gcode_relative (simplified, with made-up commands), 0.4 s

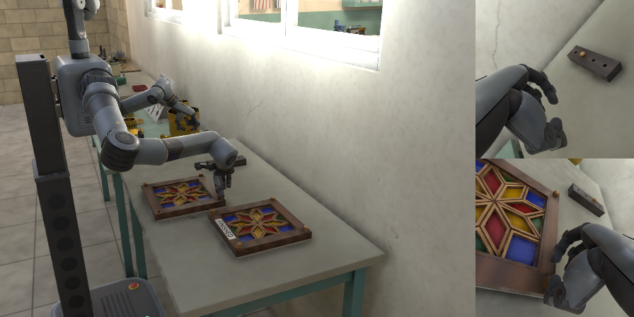R 415 -329 861, 0 -3 -100, 37 93 -3, 9, tips 18 29 105, 26 65 109, 6 44 74, -13 40 67. L 476 155 956, 0 1 -100, -94 34 0, 10, tips 18 -28 108, 26 -65 109, 6 -43 74, -13 -40 66. Base. Camera -136 -1606 1547, 41 84 -37, 90 -44 -2

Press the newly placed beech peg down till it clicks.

T1 G91 G1 X-0.4 Y0.3 Z-6.9 A0.0 B0.0 C0.0 S12.2
T1 M100 (thumb) -0.5 -1.0 1.0
T2 G91 G1 X0.0 Y0.0 Z0.0 A0.0 B0.0 C0.0 S10.9
M100 (base) 0.0 0.0 -0.1
